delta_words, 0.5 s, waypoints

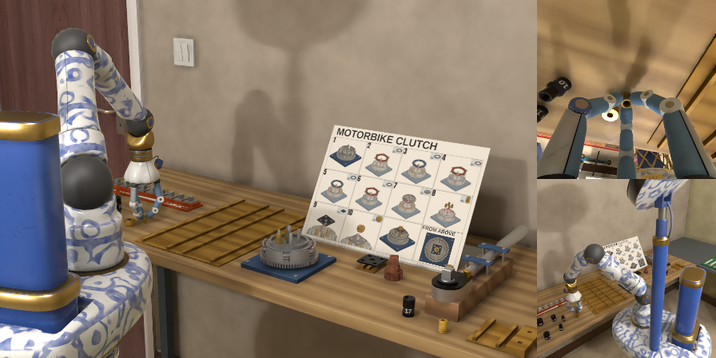R -336 669 1953, -1 100 0, 62 0 -78, 12, tips 0 -14 146, 12 7 146, -12 7 145. Base. Camera 693, 0 28 96, 100 0 0

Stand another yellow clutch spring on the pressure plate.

R right 5 up 25 near 5 close 12t500503498i496498497m504498498 B500500500
